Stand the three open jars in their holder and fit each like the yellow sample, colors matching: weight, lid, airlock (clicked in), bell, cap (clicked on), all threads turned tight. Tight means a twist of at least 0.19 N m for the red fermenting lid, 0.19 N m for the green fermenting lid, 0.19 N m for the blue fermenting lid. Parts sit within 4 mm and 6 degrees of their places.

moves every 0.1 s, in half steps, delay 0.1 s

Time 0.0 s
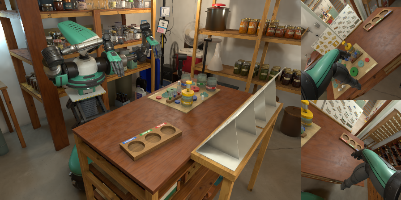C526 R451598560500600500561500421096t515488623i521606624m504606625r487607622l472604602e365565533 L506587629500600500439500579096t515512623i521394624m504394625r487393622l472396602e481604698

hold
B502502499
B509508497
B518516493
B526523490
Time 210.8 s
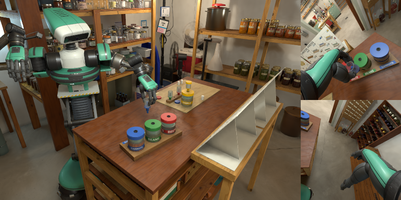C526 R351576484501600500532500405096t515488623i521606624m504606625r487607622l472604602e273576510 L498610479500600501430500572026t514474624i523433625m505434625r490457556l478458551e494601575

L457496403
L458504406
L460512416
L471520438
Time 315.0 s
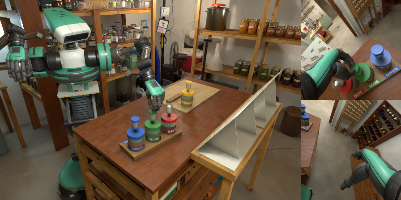C526 R351576484501600500532500405096t515488623i521606624m504606625r487607622l472604602e273576510 L507611469500600499446501584013t515467624i524439625m506439625r490460566l479461560e491559575

L502528501
L502534501
L502538501
L504504495500500500500t500500501
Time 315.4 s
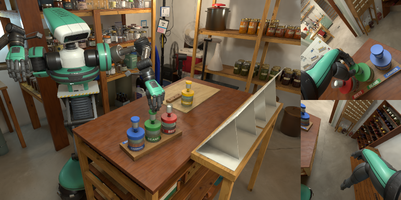C526 R351576485501600500532500405096t515488623i521606624m504606625r487607622l472604602e273576510 L507611469500600498446502584013t515467624i524439625m506439625r490460566l479461560e491559575

L504504498503500500500
Lt500501501
L500506500502500501500
hold
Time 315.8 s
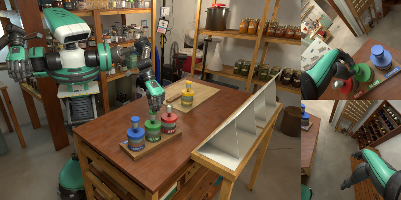C526 R352576484501600500532500405096t515488623i521606624m504606625r487607622l472604602e273576510 L507611468500600499446501584014t515468625i524439625m506439626r490460566l479461560e491559575

hold
L500498503503500500500m500501499
L500494503t500500499
L500492500
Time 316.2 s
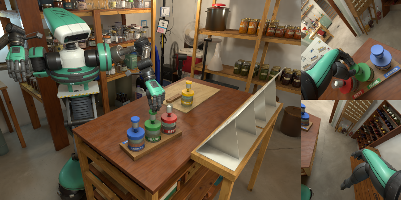C526 R351576484501600500532500405096t515488623i521606624m504606625r487607622l472604602e273576510 L507611469500600500446500584013t515467625i524439625m506439626r490460566l479461560e491559574

hold
hold
hold
Lt500503500i500496500m500496500
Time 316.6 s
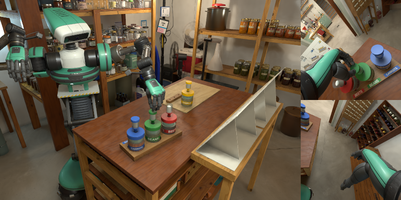C526 R352576484501600500532500405096t515488623i521606624m504606625r487607622l472604602e273576510 L507610469500600500446500584013t515467624i524439625m506440625r490460566l479461560e491558574

Lt500509500i500491500m500490500
Lt500514500i500486500m500485500
Lt500516500i500484500m500484500
Li500489500
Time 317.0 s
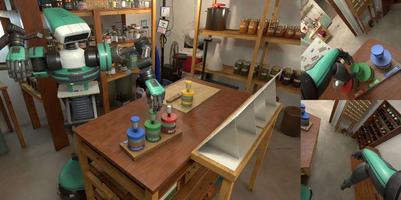C526 R352576484501600500532500405096t515488623i521606624m504606625r487607622l472604602e273576510 L507610469500600500446500584035t515478624i524428625m506428625r490460566l479461560e491558574

hold
hold
hold
Li500501500m500501500
L502510501t500499500
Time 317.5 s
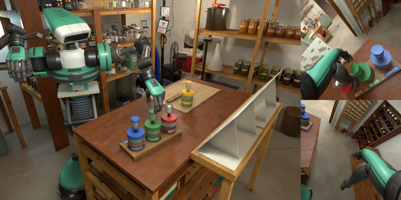C526 R352576484501600500532500405096t515488623i521606624m504606625r487607622l472604602e273576510 L507610469500600500446500584052t515486624i524420625m506420625r490460566l479461560e491558574

L503520503
L503520503
L502516501
L500522500
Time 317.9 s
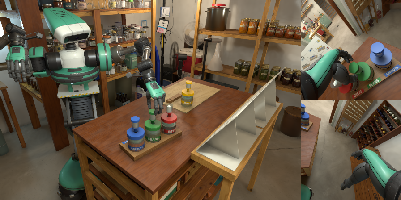C526 R352576484501600500532500405096t515488623i521606624m504606625r487607622l472604602e273576510 L508614469500600500446500584050t515486624i524421625m506421625r490460566l479461560e491559574

L499530502t500497500i500503500m500502500
L500528503t500495500i500505500m500504500
L502520501i500505500m500504500
Lt500496500i500505500m500504500
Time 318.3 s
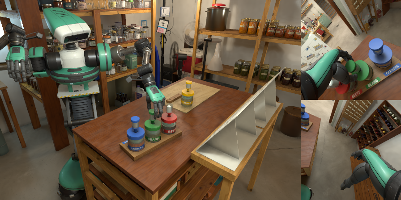C526 R352576484501600500532500405096t515488623i521606624m504606625r487607622l472604602e273576510 L508619469500600500446500584044t515482624i524424625m506423625r490460566l479461560e492561574

Lt500497500i500505500m500504500
Lt500497500i500505500m500504500
Lt500497500i500505500m500504500
L500500500t500497500i500505500m500504500
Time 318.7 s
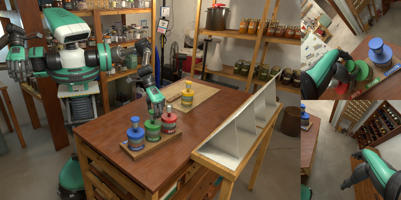C526 R352576484501600500532500405096t515488623i521606624m504606625r487607622l472604602e273576510 L508620469500600500446500584035t515479624i524430626m506428625r490460566l479461560e492561574

Lt500497501i500500499m500504501
Lt500501500m500504500
L499500502i500499500m500504500
hold
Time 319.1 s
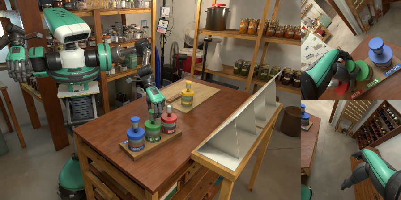C526 R352576484501600500532500405096t515488623i521606624m504606625r487607622l472604602e273576510 L508620469500600500446500584031t515477625i524430625m506432625r490460566l479461560e492561574

Lt501483497i499506499m500507498r500500499l500500499
Lt503468490i498514496m499514494r500500497l501500497
Lt504462485i498518494m499518492
Lt503470489i498514496m499515493r500500497l501499497
R500500500 Lt505468488i498516495m500517493r500500497l501500497
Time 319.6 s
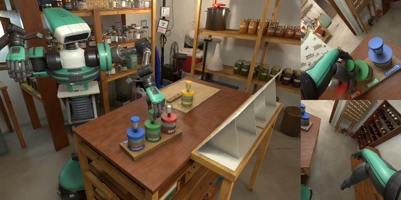C526 R352576484501600500532500405096t515488623i521606624m504606625r487607622l472604602e273576510 L508620469500600500446500584026t514474624i524431625m506434625r490460564l479461557e492561574

Lt505464485i497519494m500519492l501500498
Lt506460482i497521493m499520491r500500497l500500498
Lr500499497l500500498
Ll500500498
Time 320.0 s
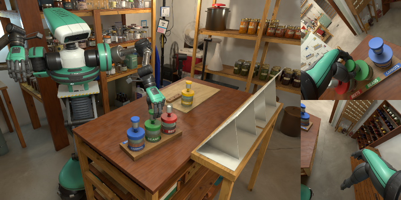C526 R352576484501600500532500405096t515488623i521606624m504606625r487607622l472604602e273576510 L508620469500600500446500584026t514474624i524431625m506434625r490460561l479461555e492561574

L500490500t507459480i497522492m501520490r500499498l500499498
L500484500
L498484499
L498486499r500499499l500499499
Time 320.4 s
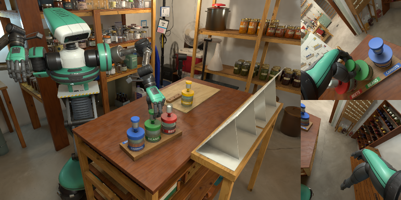C526 R352576484501600500532500405096t515488623i521606624m504606625r487607622l472604602e273576510 L508620469500600501446499584025t516473624i523431625m505435625r490459558l479460552e492561574

hold
hold
L499490502t503459480r499499499l500499499
hold
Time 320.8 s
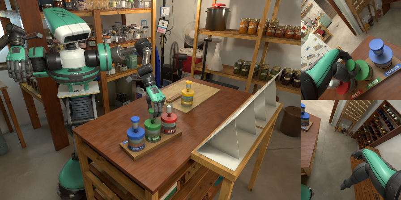C526 R352576484501600500532500405096t515488623i521606624m504606625r487607622l472604602e273576510 L508619469500600501446500584025t517473624i523431625m506435625r490458557l478459551e492561574

hold
L497494500
L496494499
L494494498
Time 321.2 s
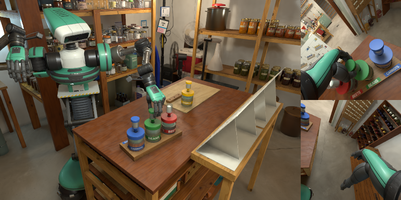C526 R352576484501600500532500405096t515488623i521606624m504606625r487607622l472604602e273576510 L508618469500600500446500584025t516473624i523431625m506435625r489458556l478458551e491560574

L496496499
L497500500
L499504502
L499506502t502459481r500499500
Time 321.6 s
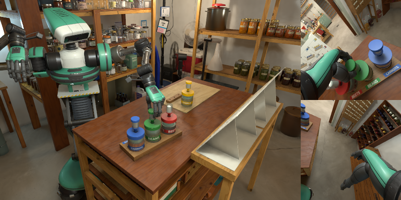C526 R352576484501600500532500405096t515488623i521606624m504606625r487607622l472604602e273576510 L508619469500600501446500584025t516473624i523431625m506435625r489458556l478458551e491560574

L499504502
L497502503499500502500
L499502504
L499502502
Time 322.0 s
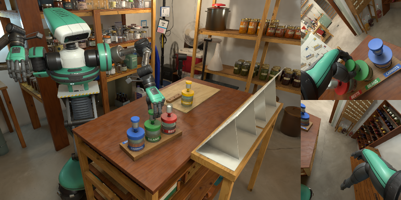C526 R352576484501600500532500405096t515488623i521606624m504606625r487607622l472604602e273576510 L508620469500600500446500584025t515473624i523431625m506435625r490457556l478458551e492561574

hold
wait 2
L500502500t501478493i499511497m500511496
L500500500t501500500i500501500m500501500
L500498500t500501500i500499500m500499500
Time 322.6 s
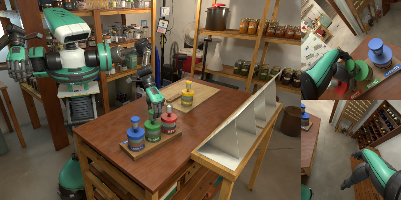C526 R352576484501600500532500405096t515488623i521606624m504606625r487607622l472604602e273576510 L508620469500600500446500584026t514473624i523431625m506434625r490457556l478458551e492561574

Lt500501500i500498500m500499500
Lt500501500i500498500m500498500
Lt500501500i500498500m500498500
Lt500509500i500492500m500491500r500502503l501502503
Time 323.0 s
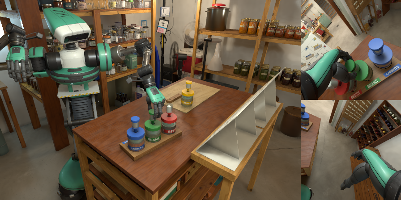C526 R352576484501600500532500405096t515488623i521606624m504606625r487607622l472604602e273576510 L508620469500600500446500584031t514476624i524428625m506432625r490457556l478458551e492561574

Lt500512500i500489500m501486499r500503504l500501503
Lt501509500i500492500m501489500r500502507l501502506
L500496500i500497500m500495500l500501504
L500480500i500501500m500501500r500500504l500500503
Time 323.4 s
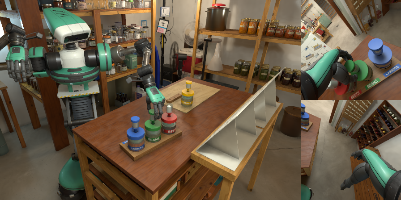C526 R352576484501600500532500405096t515488623i521606624m504606625r487607622l472604602e273576510 L508620469500600500446500584052t515486624i524419625m506419625r490460560l478460554e492561574

L500462500m500501500l500500502
L503448503r500500502
L511444509501498498500i500499500m500499500
L532450531501494498500i500499500l501500501
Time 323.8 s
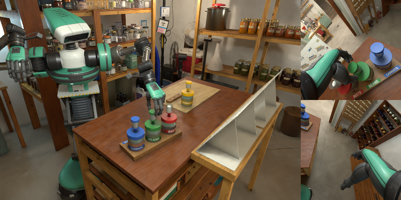C526 R352576484501600500532500405096t515488623i521606624m504606625r487607622l472604602e273576510 L508613469500600500446500584053t515487624i524419625m506420625r490460565l478460558e491559575

L554464554500490500500r500500501
L566484571500488500500
L569498580500486500500l500501501e524526569
L566506584500486500500e523534570
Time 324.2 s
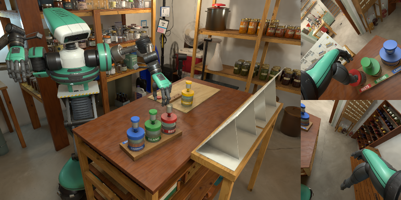C526 R352576484501600500532500405096t515488623i521606624m504606625r487607622l472604602e273576510 L518605479500600500440500580054t515487624i524419625m506419625r490460566l479460559e494559584

L560510585501486498500e517534571
L554520585501486498500e514544571
L550528587500486500500
L545534591500484500500
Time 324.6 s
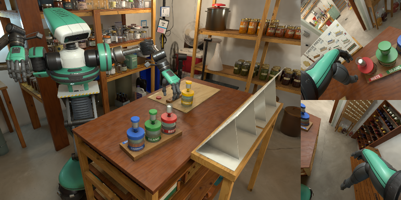C526 R352576484501600500532500405096t515488623i521606624m504606625r487607622l472604602e273576510 L531608498500600499432501573054t515487624i524419625m506419625r490460566l478461560e498567600

L539536591503484500500
L532536593503484500500
L526536595500484500500
L519536598500484500500
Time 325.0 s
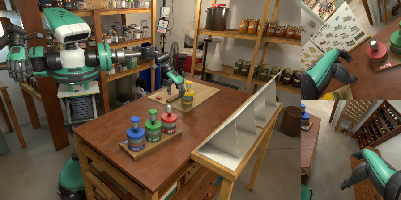C526 R352576484501600500532500405096t515488623i521606624m504606625r487607622l472604602e273576510 L540616518500600500424500565054t515487624i524419625m506419625r490460566l478461560e498582615

L512536600503484500500e468586559
L505536599503484500500e459576560
L499536600501484498500e452570559
L492536599501484498500e445564558
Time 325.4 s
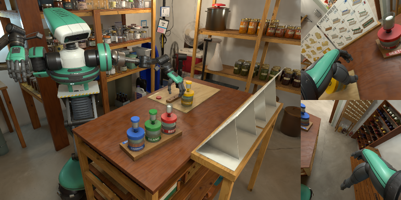C526 R352576484501600500532500405096t515488623i521606624m504606625r487607622l472604602e273576510 L542625540500600500416500555054t515487624i524419625m506419625r490460566l478461560e491602629

L485538598503484500500e439558556
L477536598502486501500e432550555
L472536595502486501500e425544555
L466536593502486501500e419538553
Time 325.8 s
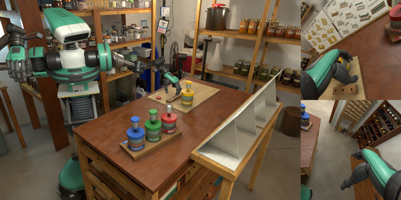C526 R352576484501600500532500405096t515488623i521606624m504606625r487607622l472604602e273576510 L538634561500600499411500545054t515487624i524419625m506419625r490460566l478461560e477616642

L462536591503486500500e412532552
L458538590501486498500e405524547
L455536587500486500500
L453536583502488501500
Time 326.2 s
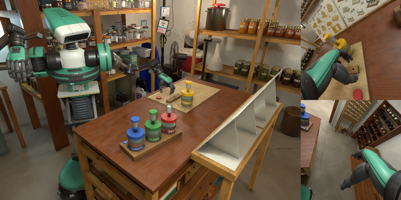C526 R352576484501600500532500405096t515488623i521606624m504606625r487607622l472604602e273576510 L530642581501600500406501535054t515487624i524419625m506419625r490460566l478461560e457623653

L454534573502490501500
L464530553502492501500
L478524534502494501500e448512501
L490516515e474512494
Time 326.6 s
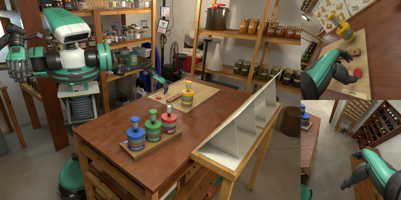C526 R351576484501600500532500405096t515488623i521606624m504606625r487607622l472604602e273576510 L520650596500600500404500527054t515487624i524419625m506419625r490460566l478461560e436626658

hold
L500500500500500500500
hold
L502500501
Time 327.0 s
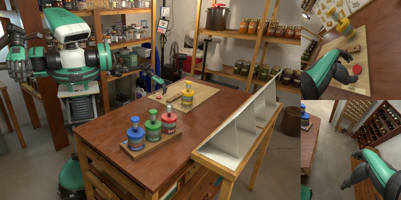C526 R352576484501600500532500405096t515488623i521606624m504606625r487607622l472604602e273576510 L519652598500600500403500526054t515487624i524419625m506419625r490460566l478461560e433628657

L502514501
L502526501
L502532501
L502530501t500497500i500503500m500503500
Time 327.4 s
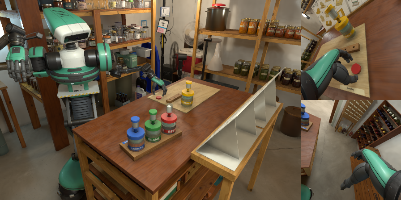C526 R352576484501600500532500405096t515488623i521606624m504606625r487607622l472604602e273576510 L519656598500600500403500526054t515487624i524419625m506419625r490460566l478461560e432628657

L500524500t500495500i500505500m500505500
L500516500i500505500m500505500
L500508500t500496500i500505500m500505500
Lt500496500i500505500m500505500
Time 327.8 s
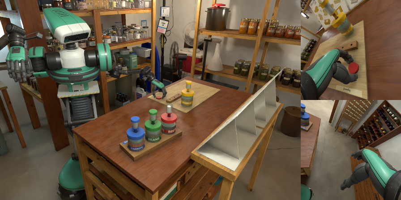C526 R352576484501600500532500405096t515488623i521606624m504606625r487607622l472604602e273576510 L519660599500600500403500526045t515483624i524423625m506424625r490460566l478461560e430629656

Li500505500m500505500
Lt500496500i500505500m500505500
Lt500496500i500505500m500505500
Lt499500500i500501500m500505500
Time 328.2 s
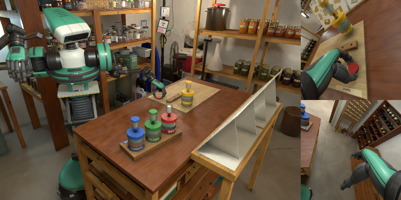C526 R352576484501600500532500405096t515488623i521606624m504606625r487607622l472604602e273576510 L519660598500600500403500526038t515481625i524428625m506429625r490460566l478461560e430629656

Lt500496499i500502499m500501499
Lt501488498i499505499m500504498r500500498l501499498
Lt501480496i499509498m500507497r500500497
Lt502478495i499510498m500509497l501499497
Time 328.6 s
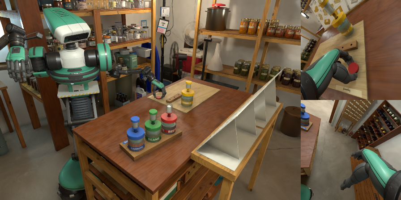C526 R352576484501600500532500405096t515488623i521606624m504606625r487607622l472604602e273576510 L519660598500600500403500526035t515480624i524430625m506431625r490460565l479461559e430629656

Li499511497m500510497r500500497
Lr500500497l500500498
Ll500500498
Lr500500497l500500498
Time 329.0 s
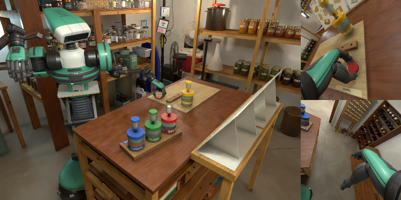C526 R352576484501600500532500405096t515488623i521606624m504606625r487607622l472604602e273576510 L519660599500600500403500526033t515479624i524430625m507431625r490460562l479460556e430629656

hold
L500498500r500499497l500499498
L501482496
L500466487
L500456462500502500500i498510498r500499498l500499498
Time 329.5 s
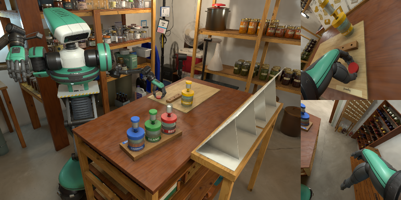C526 R352576484501600500532500405096t515488623i521606624m504606625r487607622l472604602e273576510 L519659598500600500403500526033t515479624i524430625m507431625r490459558l478459553e430629656

L505452434500504500500
L506452417500504500500
L506452410500504500500r500499499e597494473
L505452409500506500500e602486467
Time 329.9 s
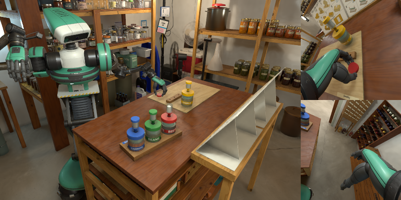C526 R351576484501600500532500405096t515488623i521606624m504606625r487607622l472604602e273576510 L520650588500600500404500528034t515479624i524430625m507431625r490458557l478458551e444630653

L505454409499506502500e601484455
L505454409499504502500e598478449
L506452407500504500500e595468443
L508452408500504500500e589458441
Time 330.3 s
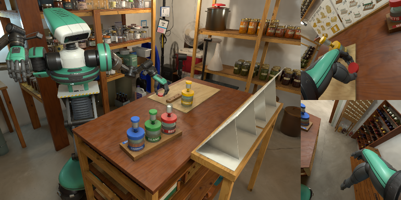C526 R352576484501600500532500405096t515488623i521606624m504606625r487607622l472604602e273576510 L521638566500600500405500531034t515479624i524430625m507431625r490458556l478458551e466626644

L506452410499506502500e582448440
L505454409e576440441
L503454407498504499500e570426439
L503454407498506499500e562412442
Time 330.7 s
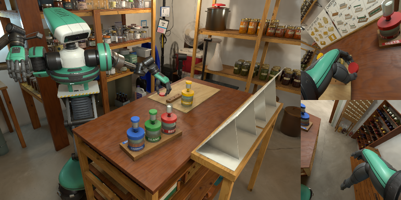C526 R352576484501600500532500405096t515488623i521606624m504606625r487607622l472604602e273576510 L523628546499600501406499534034t515479624i524430625m507431625r490458556l478458551e485614631

L505454409499506502500
L505454409499506502500
L505452409
L505454409497504500500
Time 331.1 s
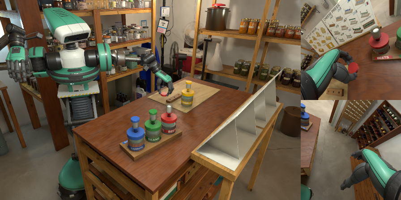C526 R352576484501600500532500405096t515488623i521606624m504606625r487607622l472604602e273576510 L525617526500600501407499538034t515479624i524430625m507431625r490458556l478458551e497590618

L503454407497506500500e491368423
L503456404499506502500e482402414
L504464403499506502500
L504486403497506500500
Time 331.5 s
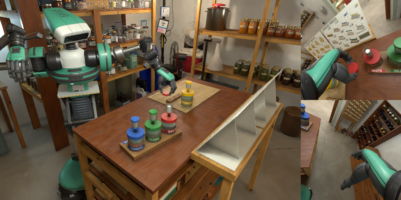C526 R352576484501600500532500405096t515488623i521606624m504606625r487607622l472604602e273576510 L526607506500600501408500540034t515479624i524430625m507431625r490458556l478458551e496560601

L503510410497506500500
L502522434
L500524459
L500516482497502500500
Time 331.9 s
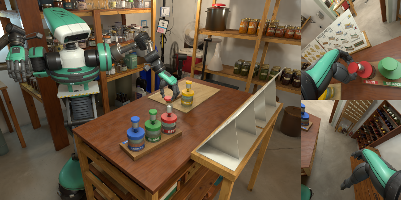C526 R352576484501600500532500405096t515488623i521606624m504606625r487607622l472604602e273576510 L527605489500600501410500543034t515479624i524430625m507431625r490458556l478458551e491553583

L501506496
Lt503479495i499511497r500499500
hold
hold
